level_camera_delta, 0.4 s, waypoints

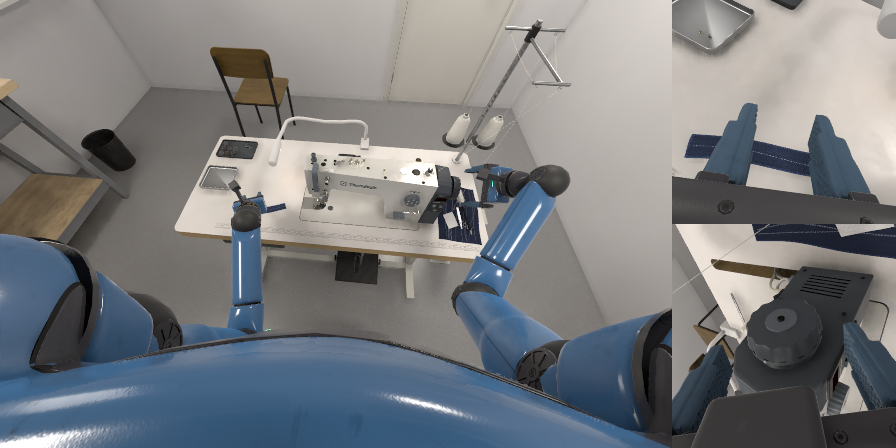R 422 590 476, -25 79 56, -8 56 -82, 94. L -301 689 510, -23 56 79, 96 0 29, 43. Camera 796, 0 86 50, 100 0 0

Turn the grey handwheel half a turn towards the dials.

R500500500500500500500 L500528499499500500500
